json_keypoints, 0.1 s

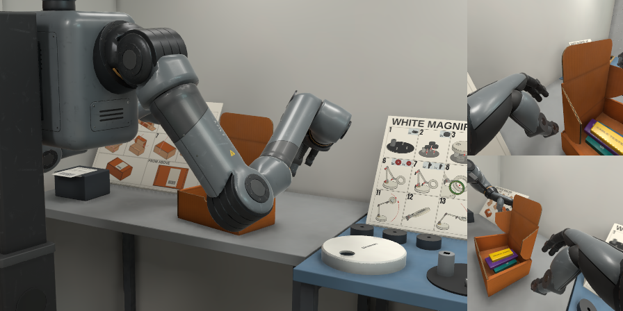R 538 -215 167, 3 49 -87, 86 44 27, 64, tips 17 6 123, 27 85 125, 6 89 124, -13 40 67. L 634 107 154, 0 -59 -81, -90 35 -26, 58, tips 17 -9 124, 27 -83 125, 6 -84 124, -13 -40 66. Base. Camera -765 -1060 494, 77 61 -19, 62 -79 1
{"right": {"points": [534.5, -273.7, 272.0, 501.5, -233.2, 156.1, 573.5, -196.6, 178.8], "thumb": [17.1, 6.3, 123.3], "index": [27.0, 84.8, 124.5], "middle": [5.6, 88.6, 124.4], "ring": [-13.1, 40.1, 66.8]}, "left": {"points": [633.6, 177.1, 251.5, 599.1, 120.1, 144.4, 669.0, 92.9, 164.5], "thumb": [17.1, -9.4, 123.9], "index": [26.9, -83.3, 124.6], "middle": [5.6, -83.7, 124.5], "ring": [-13.1, -40.3, 66.4]}, "base": [0.0, 0.0, 0.000]}

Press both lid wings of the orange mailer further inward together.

{"right": {"points": [560.9, -256.9, 266.6, 534.9, -204.6, 154.8, 605.5, -180.4, 176.7], "thumb": [17.1, 9.9, 123.3], "index": [27.2, 83.1, 124.5], "middle": [5.6, 83.6, 124.4], "ring": [-13.1, 39.9, 66.6]}, "left": {"points": [633.5, 178.1, 251.2, 599.0, 120.9, 144.3, 668.7, 93.8, 164.3], "thumb": [17.0, -10.3, 124.0], "index": [26.9, -82.9, 124.7], "middle": [5.6, -83.9, 124.5], "ring": [-13.1, -40.3, 66.3]}}
